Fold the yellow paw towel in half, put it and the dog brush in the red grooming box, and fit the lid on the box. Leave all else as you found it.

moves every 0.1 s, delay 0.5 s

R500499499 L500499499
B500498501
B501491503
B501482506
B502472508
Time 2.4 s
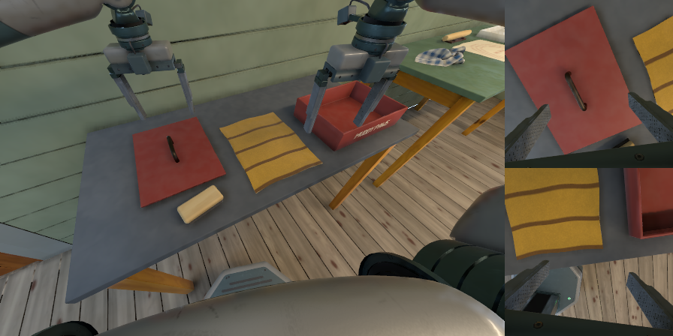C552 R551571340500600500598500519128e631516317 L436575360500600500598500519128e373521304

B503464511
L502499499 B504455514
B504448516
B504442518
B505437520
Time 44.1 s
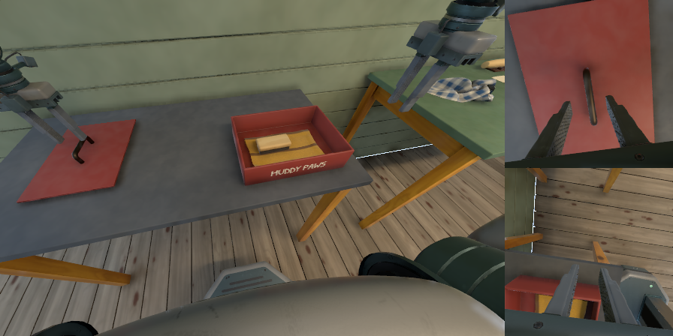C552 R602568361500600500522500403034e650527295 L349597356500600500598500522056e345529271

L501531499
L501531499
L500522499
L500511499
hold
L500499499501500500460
L500499499501499500460
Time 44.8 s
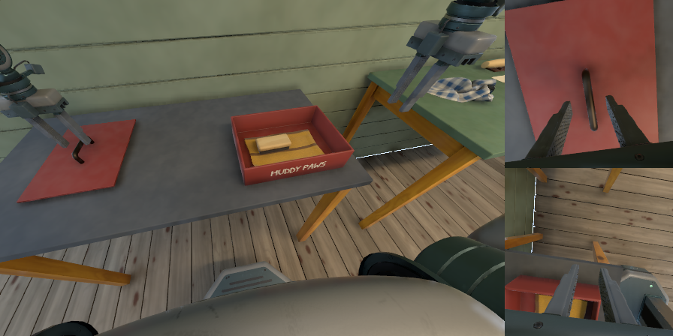C552 R602568361500600500522500403034e650527295 L349603356500600499598500522056e344532271

L500499499501499500460
L500499499500500500479
hold
hold
L500497499
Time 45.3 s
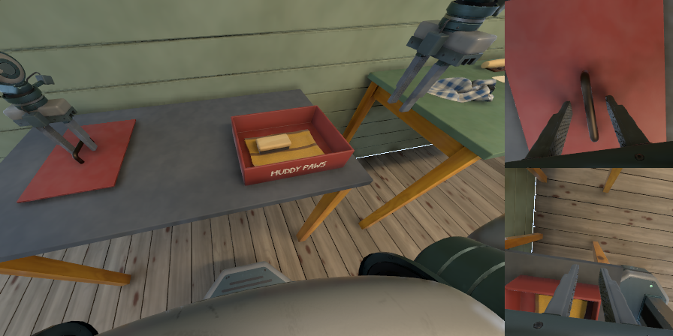C552 R602568361500600500522500403034e650527295 L349609356500600500598500522053e344534271

L500484499e503491502
L501468499e504485502
L505448500e506478502
L512436500e508474503
L525437500e510473506
L538444501500499500500e511476508
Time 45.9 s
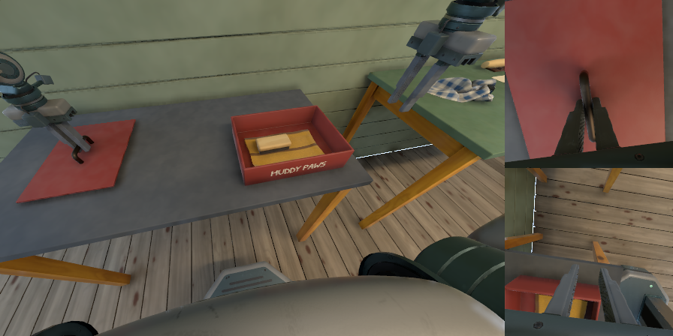C552 R602568361500600500522500403034e650527295 L349609356500600500597500523014e344535271

L545460501500496500500e511480510
L546474501500492499500e511484511
L541486501500486499500
L538493500500482499500
L545496501500481500500
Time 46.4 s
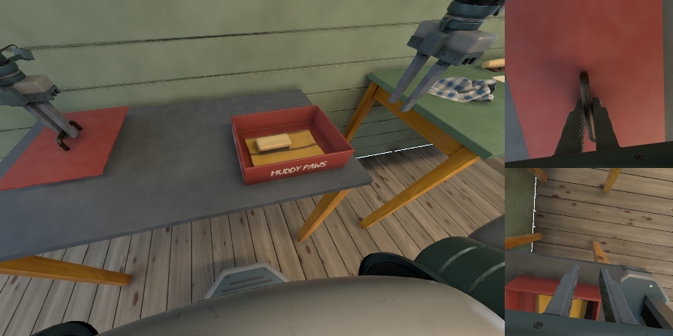C552 R602568360500600500522500403034e650527295 L352590356500600500597500522014e346526271

L556497501500482500500e514489517
L565497501500483500500e518487522
L569497501500483500500e522485524
L570497502500483499500e524486526
L569498502500483499500e527486528
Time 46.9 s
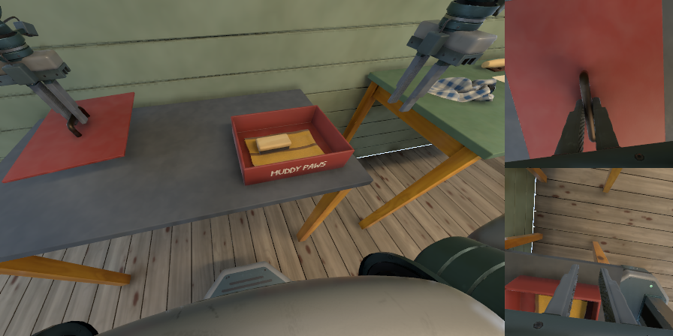C552 R602568361500600500522500403034e650527295 L370580357500600500593500536014e349519274

L569498502500483499500e530486530
L569498501500483500500e533485530
L569497501500483500500e536485530
L569497501500484499500e538485530
L569497502501484499500e541486530
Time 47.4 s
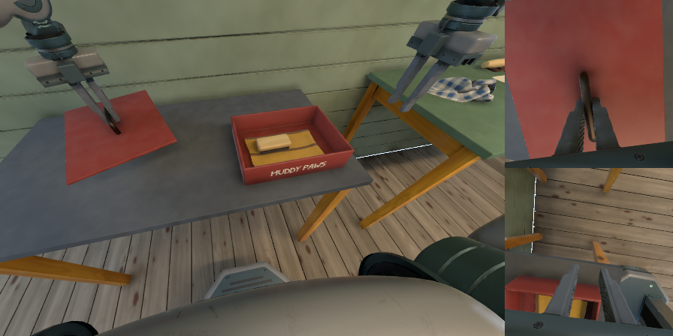C552 R602568361500600500522500403034e650527295 L393580358499600500581501558014e357514282

L569498502501484499500e544487530
L569498502501483500500e547487529
L569498502500483499500e550488528
L568497501500483499500e552489527
L568497501500483499500e554490525
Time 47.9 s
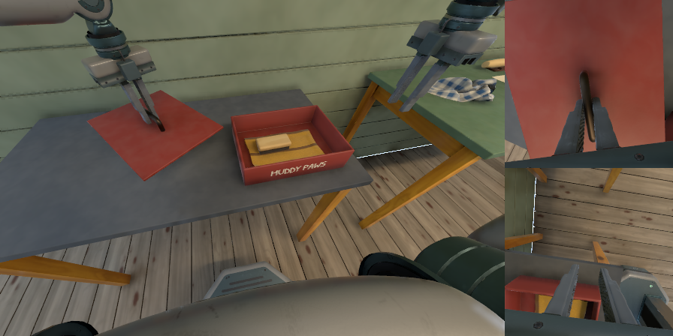C552 R602568360500600500522500403034e650527295 L425579359499600500562501579014e370507294

L568497501501484500500e556491523
L568498502501484500500e558493521
L568498502501484500500e560494519
L568498502500483499500e561496516
L568497501500483499500e563497514
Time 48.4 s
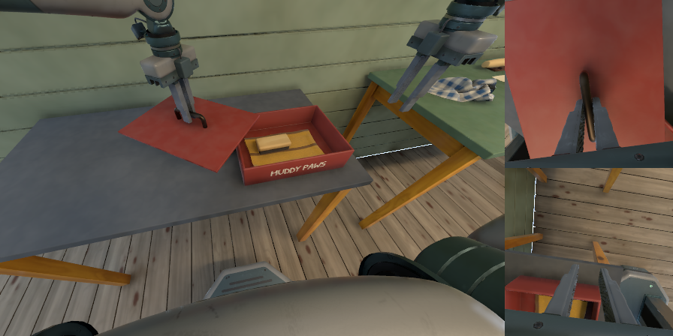C552 R602568360500600500522500403034e650527295 L454580361500600500540500592014e389501306

L568497501501483499500e564500512
L568497502501483500500e566502510
L568497501501483500500e566505507
L564498502501483500500e565507504
L559498501501484499500e560508502
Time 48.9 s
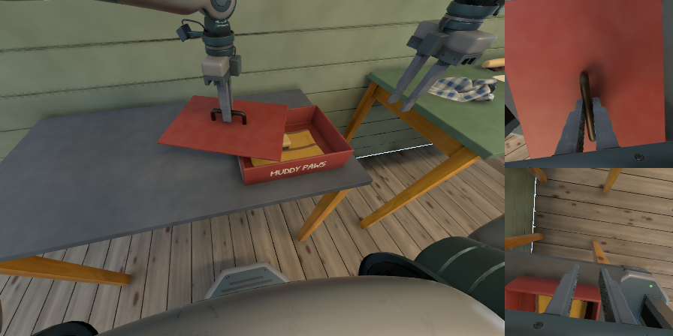C552 R602568360500600500522500403034e650527295 L483580362500600500516500599014e414498314

L546500501501488499500e548509501
L533502500501492499500e535509501
L520510500e523511503
L512515499500498500500
L506513499
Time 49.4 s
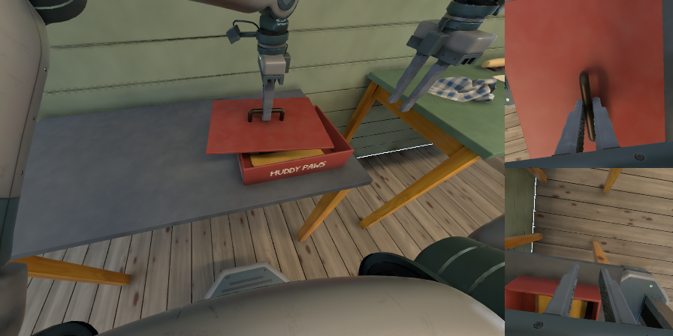C552 R602568360500600500522500403034e649527295 L512579363500600499490501599014e441498318

hold
hold
hold
hold
hold
